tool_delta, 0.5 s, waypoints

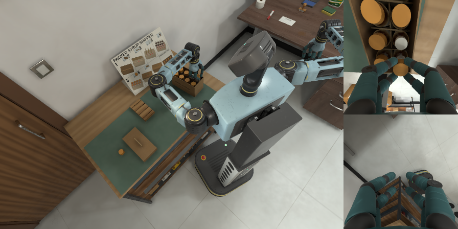R 740 980 868, 0 100 0, 16 0 -99, 20, tips 19 -18 131, 19 18 131, -19 18 131, -19 -18 131. L 50 1000 804, 13 99 -6, 63 -4 77, 11, tips 19 14 131, 19 -14 131, -19 -13 131, -19 14 131. Base. Camera 1148, -11 88 47, 99 12 0

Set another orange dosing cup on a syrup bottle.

R500500500500500500501i500500500m500500500r500500500 L502500512500500500489t499497499i501506498m501506498r501494497 B500500500
